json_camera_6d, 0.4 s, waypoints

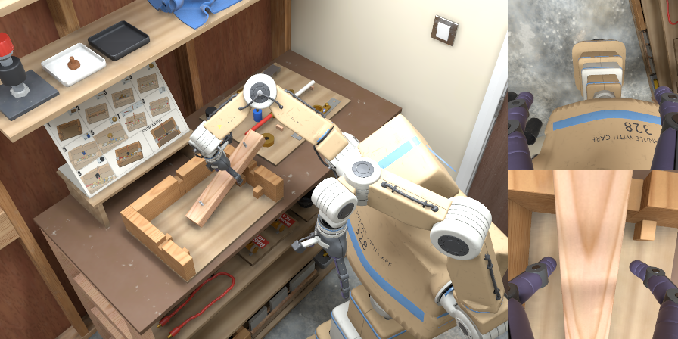R -88 17 1807, 26 43 86, 77 44 -46, 79, tips 0 -48 146, 0 48 147. L 164 218 1218, 5 68 74, -43 -65 62, 126, tips 0 75 146, 0 -74 147. Base. Camera 1446, -4 -67 -74
{"right": {"position": [-0.088, 0.017, 1.807], "rotation": [0.575, -0.788, 0.220, 0.775, 0.438, -0.456], "gripper": 0.079, "thumb": [0.000, -0.048, 0.146], "index": [0.000, 0.048, 0.147]}, "left": {"position": [0.164, 0.218, 1.218], "rotation": [-0.901, 0.346, -0.261, -0.431, -0.651, 0.624], "gripper": 0.126, "thumb": [0.000, 0.075, 0.146], "index": [0.000, -0.074, 0.147]}, "base": [0.000, 0.000, 0.000]}

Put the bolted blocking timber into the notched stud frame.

{"right": {"position": [-0.087, 0.017, 1.807], "rotation": [0.572, -0.786, 0.232, 0.781, 0.436, -0.448], "gripper": 0.068, "thumb": [0.000, -0.042, 0.146], "index": [0.000, 0.043, 0.147]}, "left": {"position": [0.164, 0.218, 1.218], "rotation": [-0.901, 0.345, -0.262, -0.431, -0.652, 0.624], "gripper": 0.126, "thumb": [0.000, 0.075, 0.146], "index": [0.000, -0.074, 0.147]}, "base": [0.000, 0.000, 0.000]}
